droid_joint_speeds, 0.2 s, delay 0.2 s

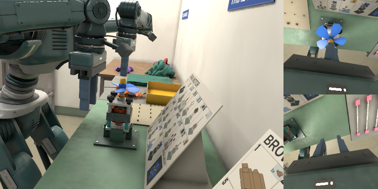R joints 101 80 -88 129 -80 99 -132, 330 -320 232, 1 0 -100, 1 -100 0, 40. L joints 99 13 -83 106 -79 96 -86, 348 -19 253, 0 0 -100, 0 -100 0, 0. Torso joints 380. Base. Camera 520 -864 421, -12 96 -27, 98 15 11

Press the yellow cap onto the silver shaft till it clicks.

[0.00, 0.00, 0.00, 0.00, 0.00, 0.00, 0.00, 0.64, -0.06, 0.00, -0.06, 0.03, -0.08, -0.06, 0.01, 1.00, 0.000, 0.000, 0.000, 0.00]
